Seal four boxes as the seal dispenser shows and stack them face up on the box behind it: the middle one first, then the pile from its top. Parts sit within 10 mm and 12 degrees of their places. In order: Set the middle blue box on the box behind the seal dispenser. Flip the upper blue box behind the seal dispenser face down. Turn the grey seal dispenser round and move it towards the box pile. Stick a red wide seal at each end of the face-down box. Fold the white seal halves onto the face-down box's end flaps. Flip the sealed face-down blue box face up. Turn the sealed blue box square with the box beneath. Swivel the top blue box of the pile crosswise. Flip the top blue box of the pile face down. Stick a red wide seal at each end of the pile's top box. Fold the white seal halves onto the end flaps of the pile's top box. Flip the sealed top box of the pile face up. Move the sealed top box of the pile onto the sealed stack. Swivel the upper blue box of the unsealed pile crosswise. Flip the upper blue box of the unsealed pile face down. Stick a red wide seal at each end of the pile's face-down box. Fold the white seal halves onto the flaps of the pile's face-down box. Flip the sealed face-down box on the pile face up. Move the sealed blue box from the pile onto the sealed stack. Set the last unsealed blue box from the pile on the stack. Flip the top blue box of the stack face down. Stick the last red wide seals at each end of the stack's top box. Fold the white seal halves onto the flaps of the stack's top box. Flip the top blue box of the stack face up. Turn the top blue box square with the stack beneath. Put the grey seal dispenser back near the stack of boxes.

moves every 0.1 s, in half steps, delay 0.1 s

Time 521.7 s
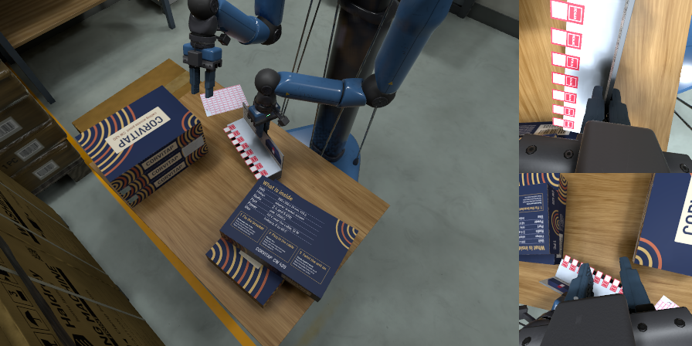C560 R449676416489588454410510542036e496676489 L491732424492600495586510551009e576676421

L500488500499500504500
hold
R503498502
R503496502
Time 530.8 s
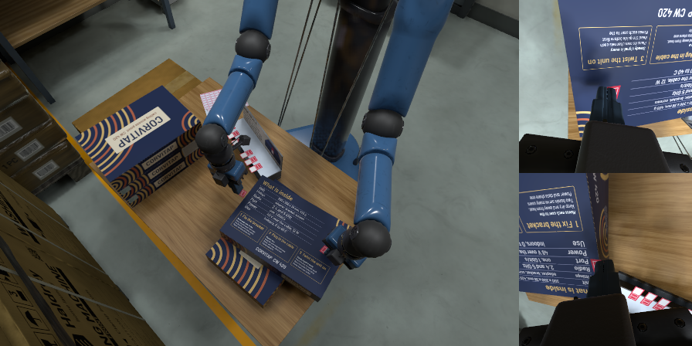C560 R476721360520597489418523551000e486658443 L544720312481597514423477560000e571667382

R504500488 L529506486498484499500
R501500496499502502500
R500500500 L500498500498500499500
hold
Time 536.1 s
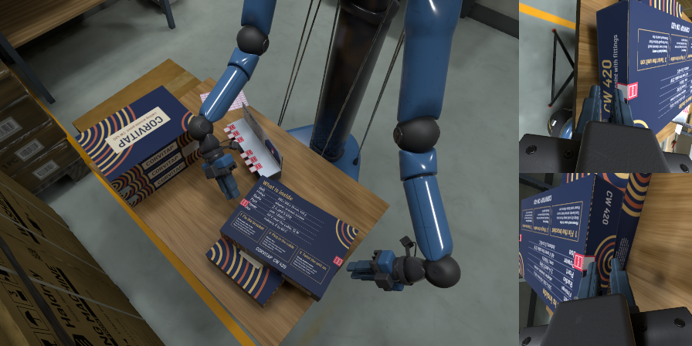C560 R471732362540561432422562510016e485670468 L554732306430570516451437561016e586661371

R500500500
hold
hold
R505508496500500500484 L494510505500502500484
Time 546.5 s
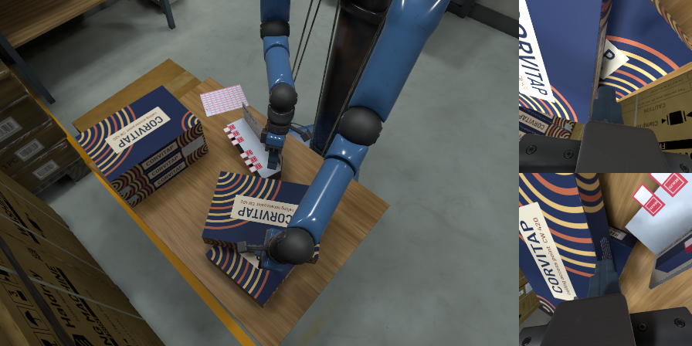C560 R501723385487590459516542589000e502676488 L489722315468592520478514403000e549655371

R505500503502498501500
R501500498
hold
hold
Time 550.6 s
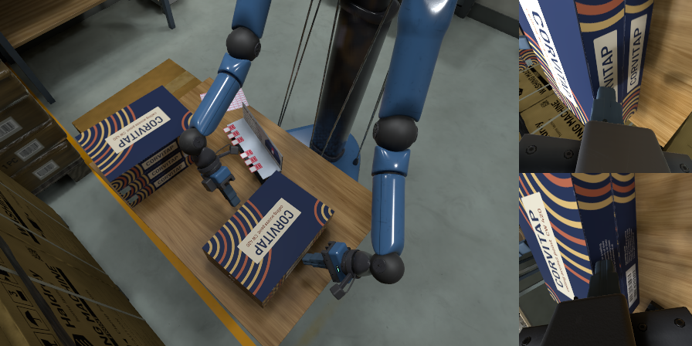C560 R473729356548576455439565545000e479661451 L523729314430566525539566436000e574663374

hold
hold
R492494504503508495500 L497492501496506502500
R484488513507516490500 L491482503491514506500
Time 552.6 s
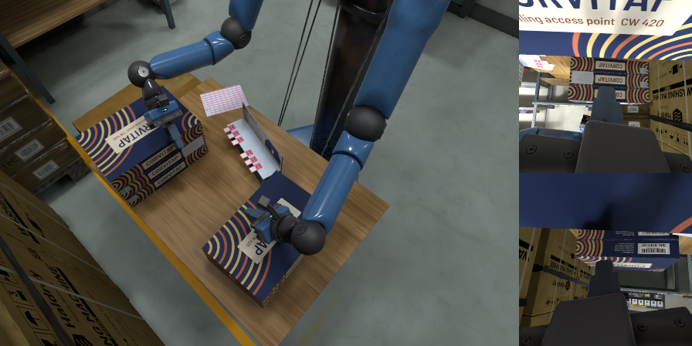C560 R427706395539568438575516564000e471669476 L480710343442563552424482437000e554663380

R450486558519546469500 L440492551470542523500
R452488559520544470500 L440492551470542523500
R454492560520544470500 L442492552471542524500
R455496561518546471500 L443492555472542522500
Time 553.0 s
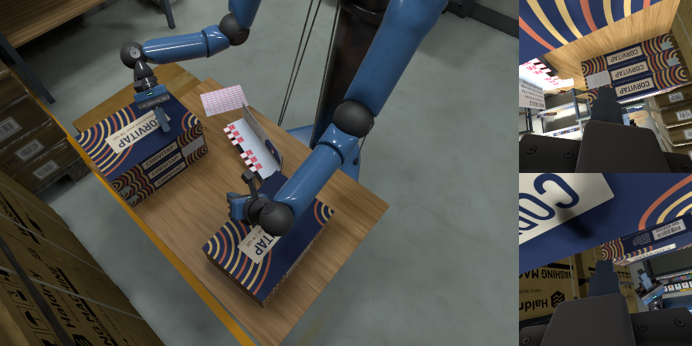C560 R416703408533569435593488534000e469669481 L466708354449566555414457472000e547661383

R457498563518548471500 L443492555471542521500
R459500564519546469500 L444492554470542523500
R460502565519546469500 L445492555471542524500
R460502565519546472500 L445492555471542524500
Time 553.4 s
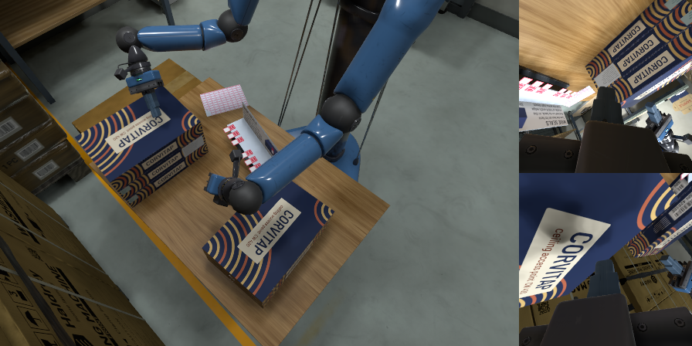C560 R407703422526571435593464497000e468669485 L454707366455570556420440511000e539659387

R463502564519546472500 L446492553471542524500
R465502565518546471500 L446492553471542524500
R467502562517546473500 L450492551474540523500
R470502557514542476500 L455490547476536520500
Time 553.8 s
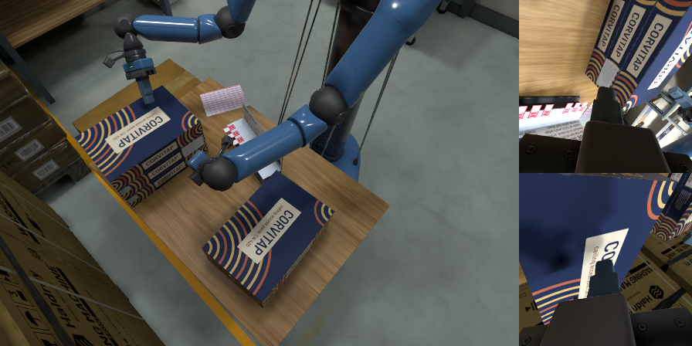C560 R399704437519575437575448460000e466668489 L442705378460574554442434548000e531656391

R479502544512530482500 L468494536483528515500
R488500528508520488500 L479494520488518511500
R495500511503510495500 L490496508494508505500
R499500502
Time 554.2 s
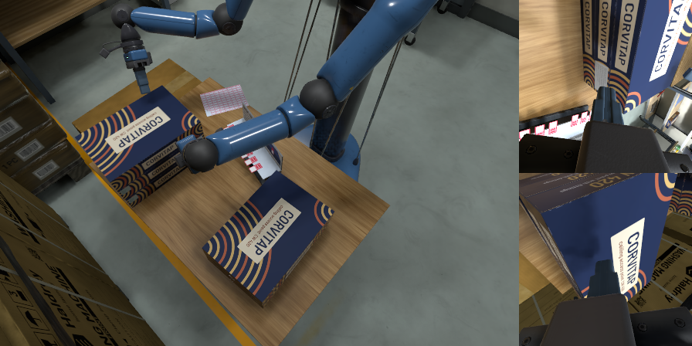C560 R394704445515578439558443442000e465668491 L435704385462577552459436565000e527655393

hold
hold
L502500501 B500499501
B501492505
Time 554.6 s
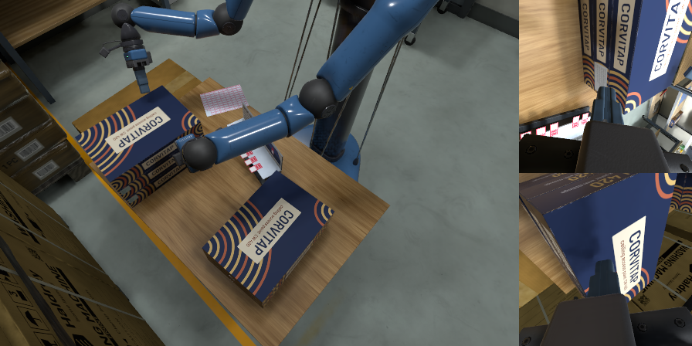C560 R394704445515578439558443442000e464668491 L435704385462577552459436565000e528655393

B503481511
B505474514
B504478511
hold
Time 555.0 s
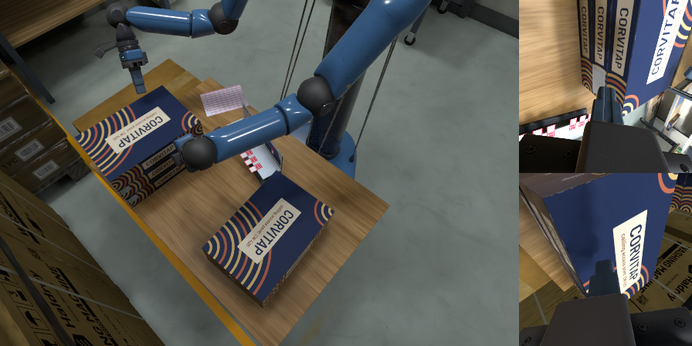C560 R389704444517578440560443443000e456668493 L432704386460577551457436564000e523655397

B500499501
B500501501
B500500502
B500498502
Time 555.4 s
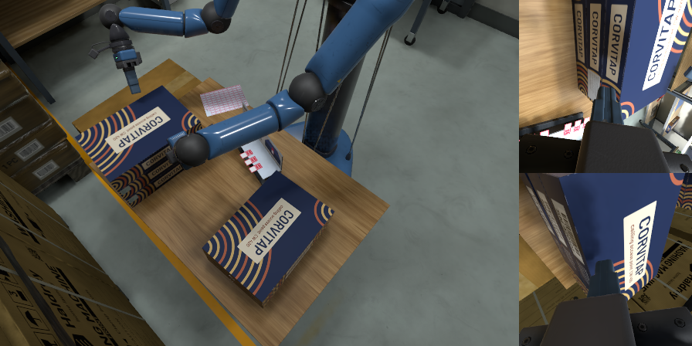C560 R388704444517578440560443444000e456668493 L431704386460577550457436563000e523655397

B501495502
B501493503
B501492504
B501492504
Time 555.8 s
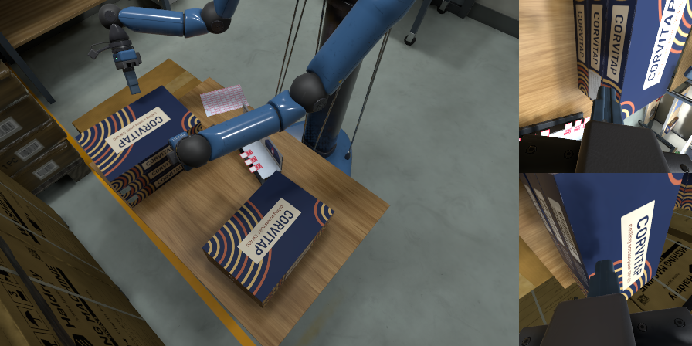C560 R386705445518578440560443444000e453668494 L429704386460577550456436563000e521655398

B501492504
B501492505
B502491505
B502491505
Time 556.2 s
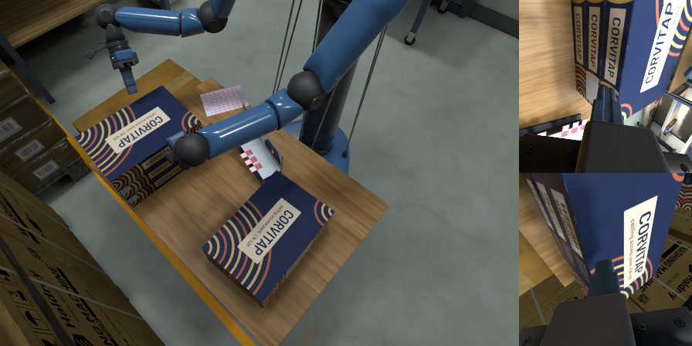C560 R384704444519578440562443445000e450668494 L428704386459577549455436562000e519655400

B502490506
B501490506
B501490506
B501490506
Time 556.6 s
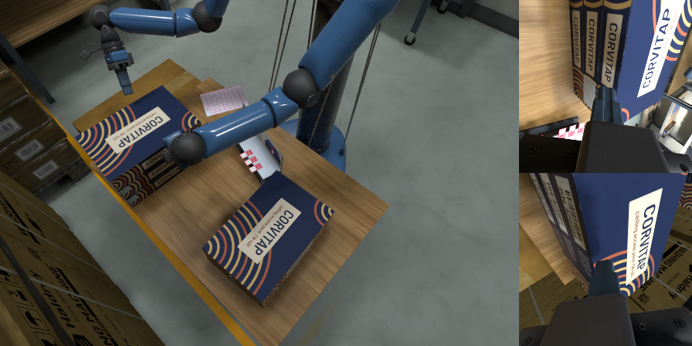C560 R380704444520578440562443446000e446668495 L425704387458577549454436562000e517655402

B502489506
B502489505
B502490505
B502491506
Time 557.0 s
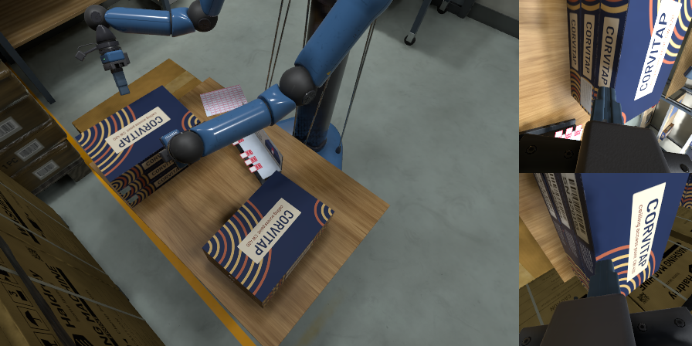C560 R377704443521578441563443447000e442668496 L423704387457577548453436561000e514655404

B501491506
B501491505
B501492504
B501492504
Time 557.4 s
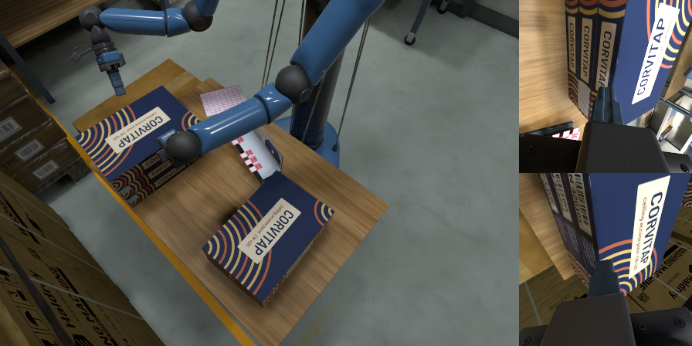C560 R374704443522578441564443448000e438668496 L421704388456577547452436560000e512655406

B501493504
B501494504
B501495503
B501496502
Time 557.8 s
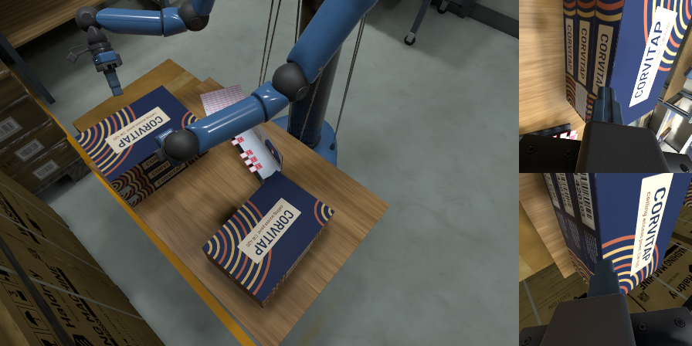C560 R372704442522578441565443449000e436668496 L420704388456577547451436560000e511655407

B501497502
B500498501
hold
hold
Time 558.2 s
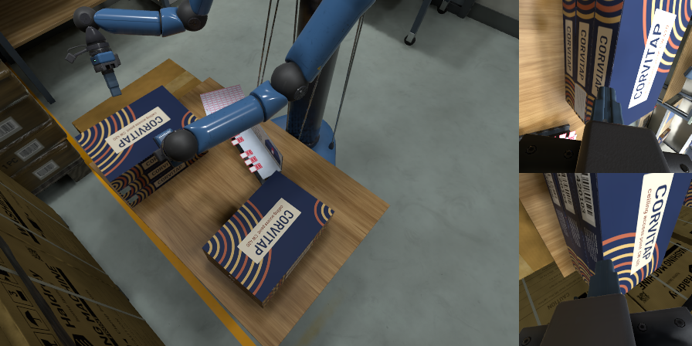C560 R371704442523578442565443449000e435668497 L419704388456577547451436559000e510655407

B500499501
hold
B501498501
B501497502
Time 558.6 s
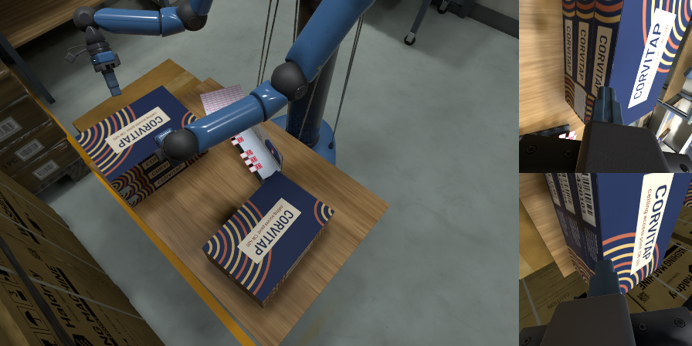C560 R371704442523578442565443450000e434668497 L419704388456577546451436559000e510655407

B501496502
B500495502
B501495502
B501495503
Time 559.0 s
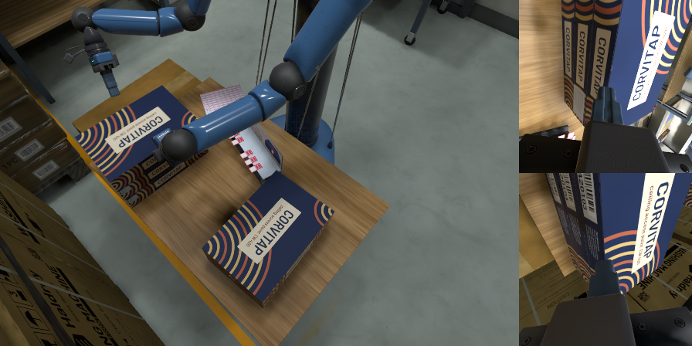C560 R370704442523578442565443450000e433668497 L418704388455577546451436559000e509655408

B501496503
B500495503
B501495503
B501495503
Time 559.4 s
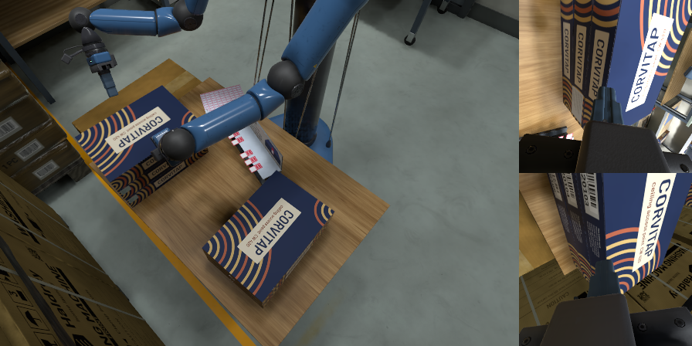C560 R368704442524578442566443451000e431668497 L417704388455577546450436558000e507655409

B501496502
B500501499
hold
hold
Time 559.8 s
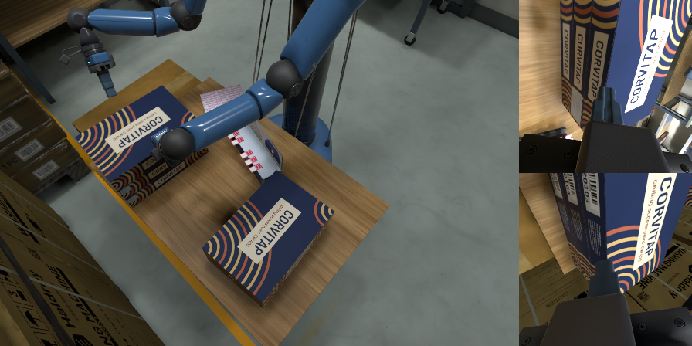C560 R368704442524578442566443451000e430668497 L417704388455577546450436558000e507655409

hold
hold
hold
hold
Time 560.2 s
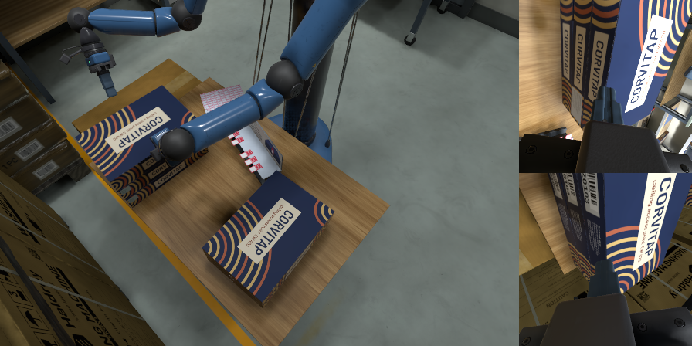C560 R368704442524578442566443451000e430668497 L417704388455577546450436558000e507655409

hold
hold
hold
hold
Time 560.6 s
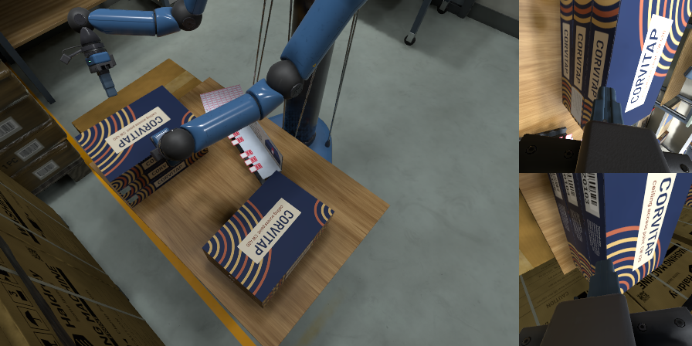C560 R368704441524578442566443451000e430668497 L417704388455577546450436558000e507655409

hold
hold
hold
hold
hold
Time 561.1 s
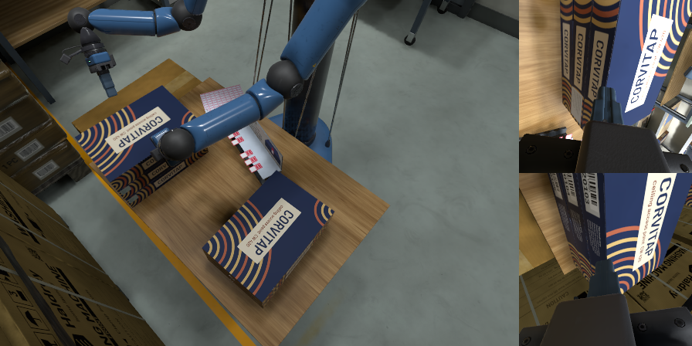C560 R368704441524578442566443451000e430668497 L417704388455577546450436558000e507655409

B500502499
B499504497
B499506497
B499504498
R501500498502500501500 L501500498 B500498501
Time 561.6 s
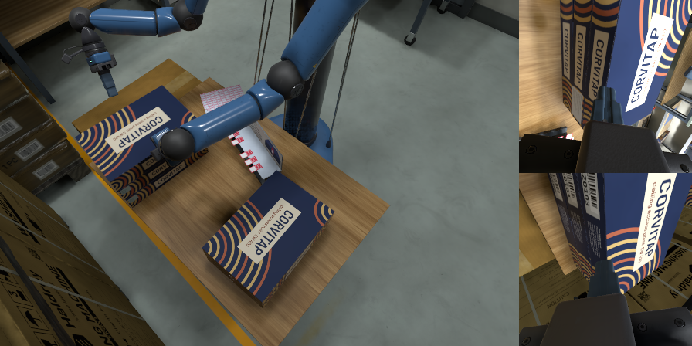C560 R369704442523578442566443450000e432668497 L418704388455577546450436559000e509655408

R496506499507502507500 L497506501
R488514499511504512500 L491514503498498499500
R489520498515504517500 L491522503497498501500
R498528492516504519500 L493530503
